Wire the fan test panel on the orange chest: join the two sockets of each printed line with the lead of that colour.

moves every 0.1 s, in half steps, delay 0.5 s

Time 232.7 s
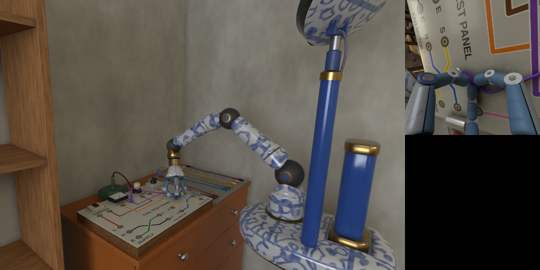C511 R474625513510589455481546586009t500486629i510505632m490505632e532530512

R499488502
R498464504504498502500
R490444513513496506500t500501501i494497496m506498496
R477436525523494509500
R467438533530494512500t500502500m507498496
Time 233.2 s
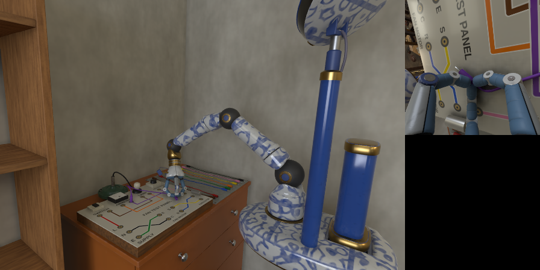C511 R474625513510588454481547586005t500488627i509504631m491504631e532530512

R461440539533492514500i494498497
R460450543533490514500m507498497
R457464548534492512500t500501501i493498497
R453476553534492512500i493498496m508498496
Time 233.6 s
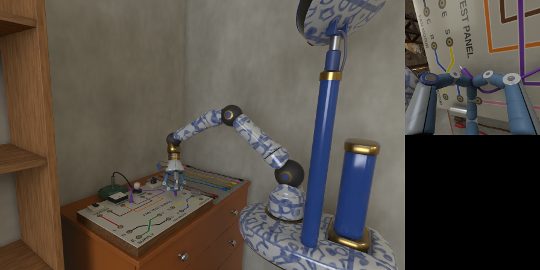C511 R472617515508592460478540589005t500488629i509504631m491504631e534526510

R449484556537490511500i492498496
R451490556537490511500t500502499m508498495
R453494553537492511500
R462496542536494513500t500502500m509498495
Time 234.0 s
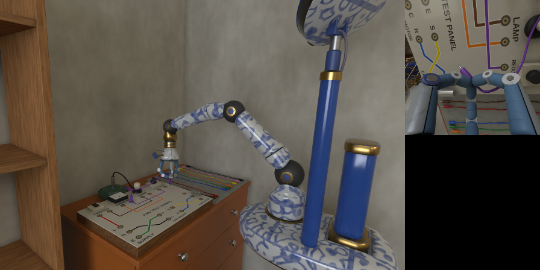C511 R464605525500599484469515594003t500490629i509503631m491503631e535521503

R472500526536494513500i492498495
R484504510536496513500
R495508497536498513500i491497495
R504512482537498515500m509497494
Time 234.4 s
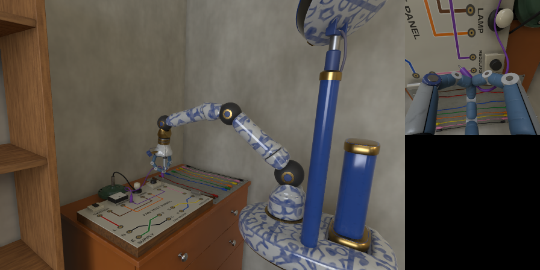C511 R453601538493599510463488592002t500491630i509503632m491502632e531523500

R513514473536500517500t500502499
R516522470533500515500i491497494e504486422
R514530471532500513500e493502417
R510534478526500510500e485514424
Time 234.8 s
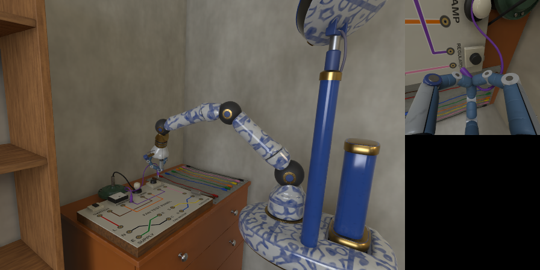C511 R447601544484592536462461584002t500491630i509503632m492503633e529522493

R506536487516500508500
R504528495507500503500
hold
hold
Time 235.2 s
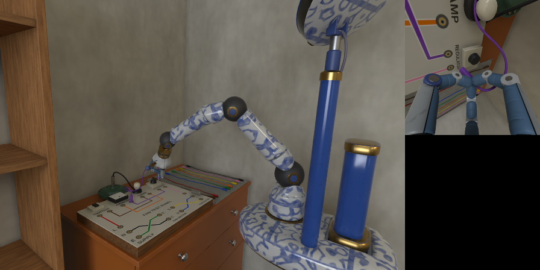C511 R449605539473577558468436570001t500491630i508502633m492502633e531517477

hold
hold
hold
hold
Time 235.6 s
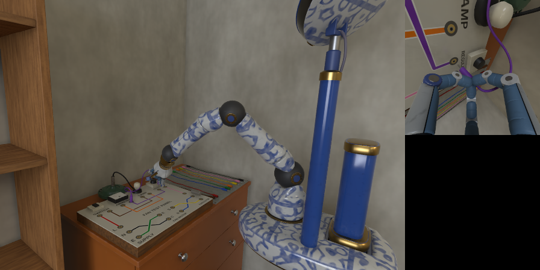C511 R450611537470569565471428563001t500491630i508502633m492502633e528520465

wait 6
R500506500
R500512500
R499514497
R501514498
R501512503
R501510507500502500500
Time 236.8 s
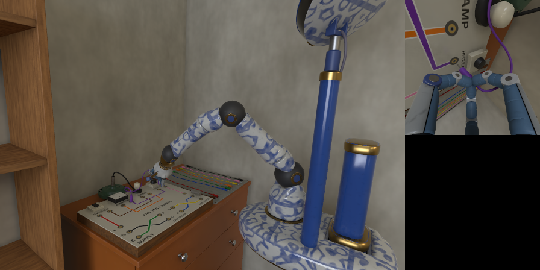C511 R450611537470569565471428563001t500491630i508502633m492502633e528521465

R502506505
R501506503
R500504500
hold
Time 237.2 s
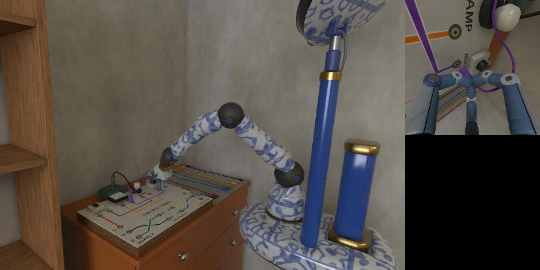C511 R450614536470569566471428563001t500491630i508502633m492502633e526522464

hold
R500504496502498496500t500503499i490496493m511496493
R502506492503498495500t500506497i486494489m515494489
R501514494m515493488
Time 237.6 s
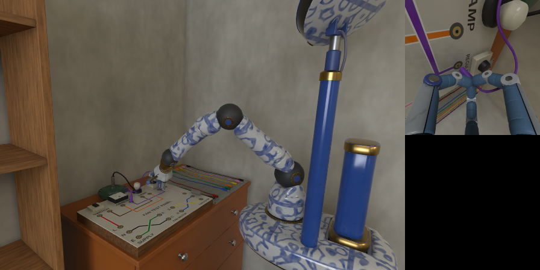C511 R450615537471569566472428563001t500492630i508503633m492503633e525523464

R501520498t500506496i485493488m516493488
R500522500
R500524500
R500522500
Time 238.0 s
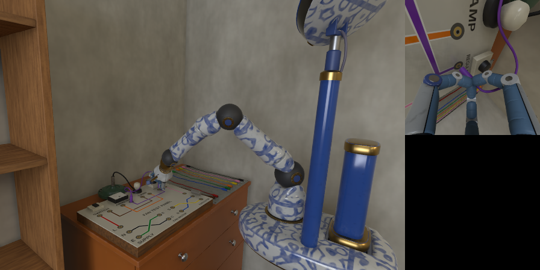C511 R450615537471569566471428563001t500492630i508503633m492503633e525523464

hold
hold
R499504502t500503498i487492490m514492489
R500496500t500498500i494496494m506497494
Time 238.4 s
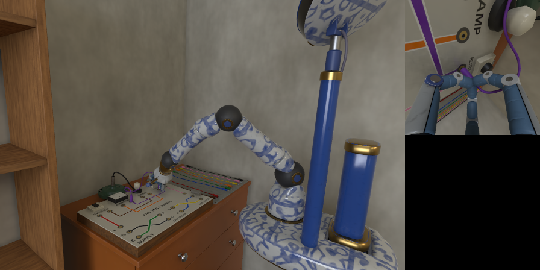C511 R450617536471569567470428562001t500494629i508505633m492504633e524525463

R502492496t500492502i503502498m497502498
R506486492t500491503i506505500m494505500
R509476482i507506501m493506501
R514464471i505503501m495504501
